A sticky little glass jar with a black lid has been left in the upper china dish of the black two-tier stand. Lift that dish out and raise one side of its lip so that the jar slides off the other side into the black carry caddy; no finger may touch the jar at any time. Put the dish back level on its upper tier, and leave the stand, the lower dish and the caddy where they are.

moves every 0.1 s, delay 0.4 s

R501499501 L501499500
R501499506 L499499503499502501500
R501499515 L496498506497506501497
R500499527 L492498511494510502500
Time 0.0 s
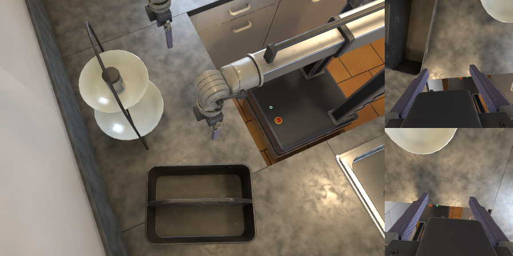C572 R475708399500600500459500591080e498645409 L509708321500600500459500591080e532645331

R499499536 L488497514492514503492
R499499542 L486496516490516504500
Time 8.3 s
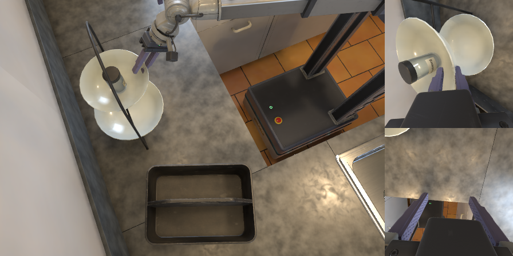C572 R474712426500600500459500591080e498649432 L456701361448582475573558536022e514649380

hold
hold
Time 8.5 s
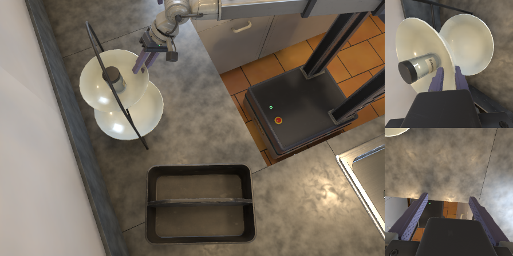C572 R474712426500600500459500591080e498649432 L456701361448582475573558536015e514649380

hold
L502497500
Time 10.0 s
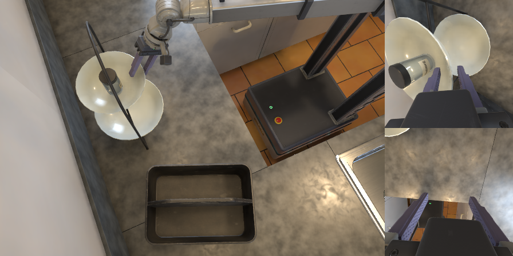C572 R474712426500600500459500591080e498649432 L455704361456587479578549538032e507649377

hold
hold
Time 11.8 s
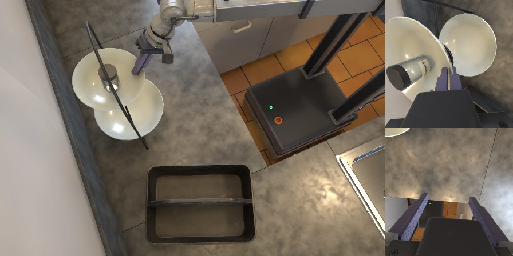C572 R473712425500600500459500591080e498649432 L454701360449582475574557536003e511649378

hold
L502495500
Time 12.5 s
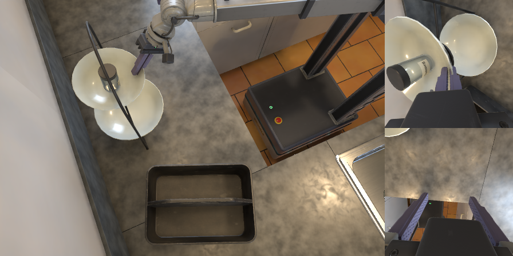C572 R473712425500600500459500591080e498649432 L454701360448582475573558536003e512649379

L539498515501489500500
L549500515501486499500
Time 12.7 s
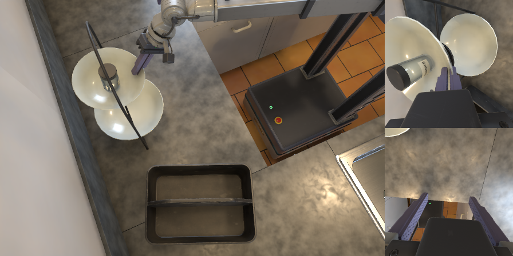C572 R473712426500600500459500591080e498649432 L454701360448582475573558536003e512649379

L552501510501483498500
L550502501502482498500
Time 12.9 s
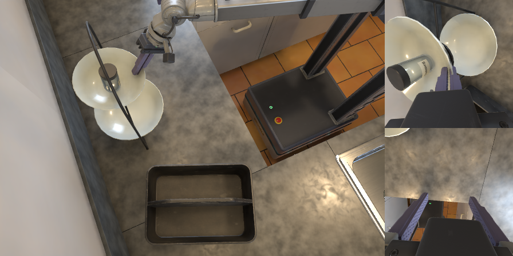C572 R473712425500600500459500591080e498649432 L455701361449582474573557537003e513649380

L545503491503482498500
L540504483504483498500
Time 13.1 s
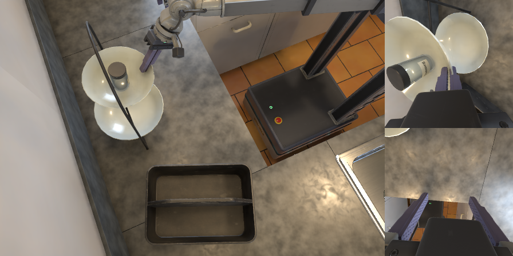C572 R474712426500600500459500591080e498649432 L465702365453583470569556545003e522649387

L534504474504483497500
L529504469505482497500
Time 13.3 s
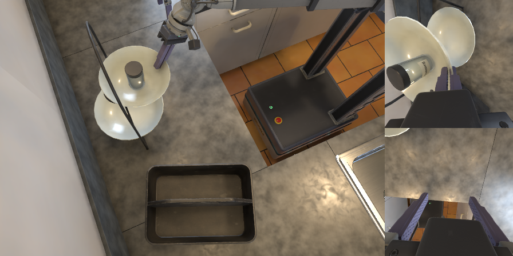C572 R474712426500600500459500591080e498649432 L476702366459584465564554555003e528649389

L523504464505482497500
L518504461506484497500
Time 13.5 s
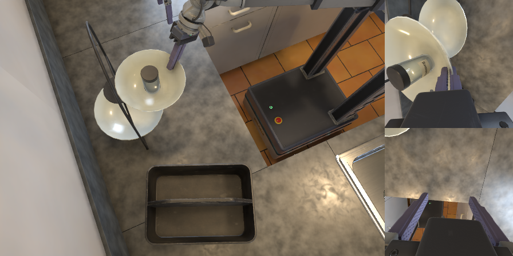C572 R474712426500600500459500591080e498649432 L485704364466586463557550565003e532649388

L513505460508485497500
L509505461509485496500
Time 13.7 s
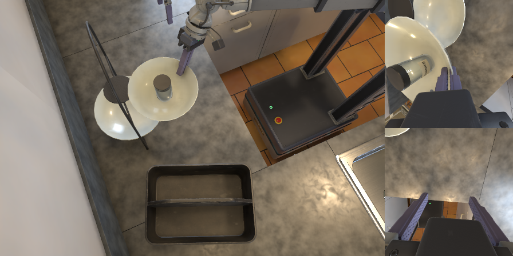C572 R474712426500600500459500591080e498649432 L490705360471588463552547571003e533649385

L506505466510486496500
L505504472511487497500
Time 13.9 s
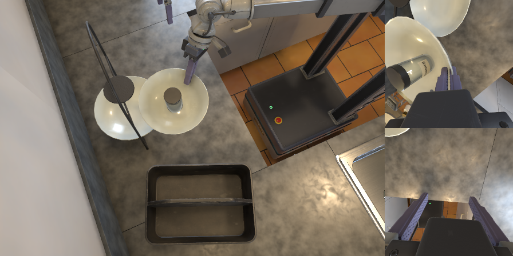C572 R474712426500600500459500591080e498649432 L495706353479591464543542580003e533649379

L505503478513488498500
L505501482513489498500
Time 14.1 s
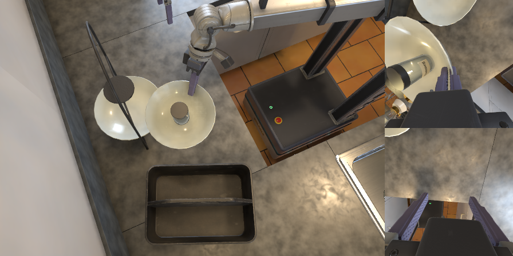C572 R474712426500600500459500591080e498649432 L498709342487594469533533588003e530649364

L505500486513490498500
L504498489514490498500
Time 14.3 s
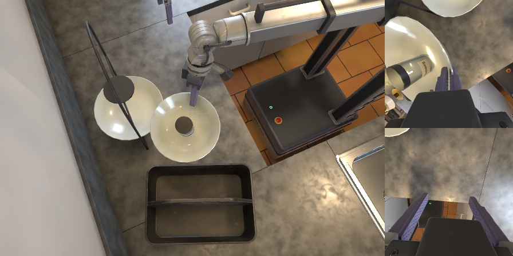C572 R474712425500600500459500591080e498649432 L499710336493597477525525594003e527649355

L503496490515490499500
L503494490514490500500
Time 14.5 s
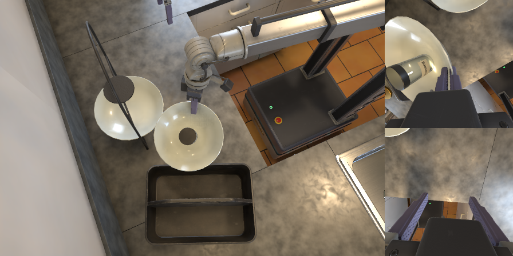C572 R474712425500600500459500591080e498649432 L499712331496599487517514598003e526649345

L503492489514491500500
L502490489514491501500
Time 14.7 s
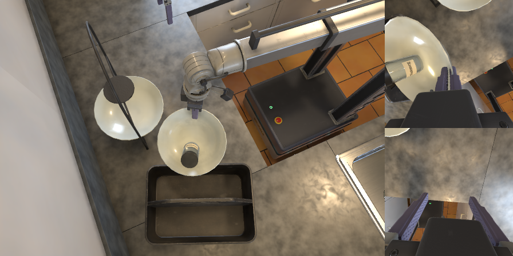C572 R474712425500600500459500591080e498649432 L500712329498600498509503600003e525649337

L501488487514490501500
L501486485514490501500
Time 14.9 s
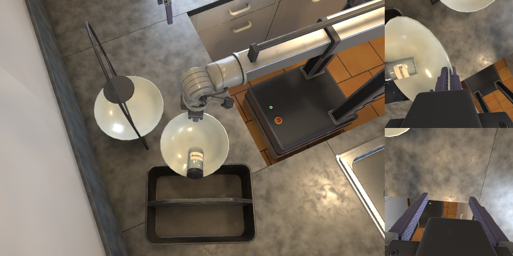C572 R474712425500600500459500591080e498649432 L500712327499599510502490599003e525649328

L500485484514490502500
L499483483513490503500
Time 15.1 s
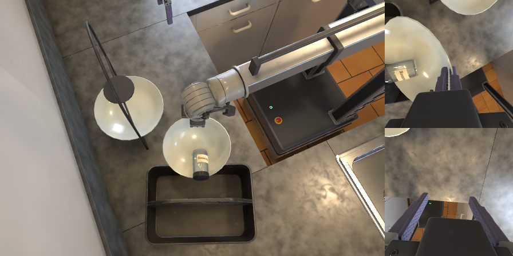C572 R474712425500600500459500591080e498649432 L501711324498598522496478598003e525649320

L498481482513490504500
L498480481513490504500
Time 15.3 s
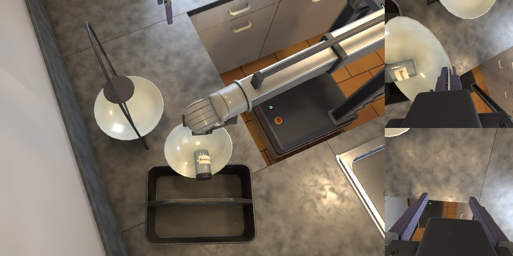C572 R474712425500600500459500591080e498649432 L501709322495594533488467594003e527649311

L498478480513490504500
L498477480514490505500
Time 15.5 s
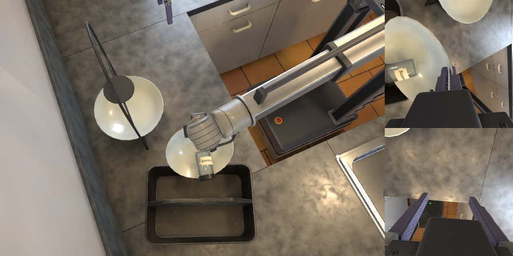C572 R474712425500600500459500591080e498649432 L500707319492591540484459590003e527649307

L497475480514490505500
L497474480513490506500
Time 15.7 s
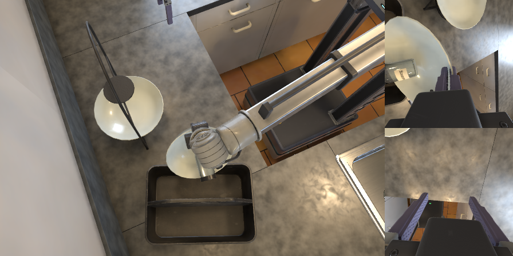C572 R474712425500600500459500591080e498649432 L500703315486586549479448583003e530649298

L497472479513490507500
L497472479513490507500
